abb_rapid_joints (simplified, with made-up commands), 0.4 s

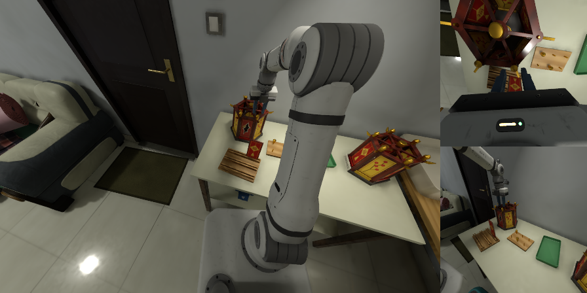R joints 1 23 95 0 62 0, 598 -8 242, 0 0 -100, -2 -100 0, 32. Torso joints 462. Base. Camera -1 154 706, 62 3 -79, 5 -100 0
MoveAbsJ [0.8,23.2,94.7,0.0,62.0,0.4], v10, fine, tool0;
g_MoveTo 31.6;
Set_torso [461.8];
Set_base [0.0,0.0,0.0];

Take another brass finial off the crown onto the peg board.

MoveAbsJ [1.0,24.7,96.9,0.1,58.1,0.2], v80, fine, tool0;
Set_base [-0.2,0.0,0.0];
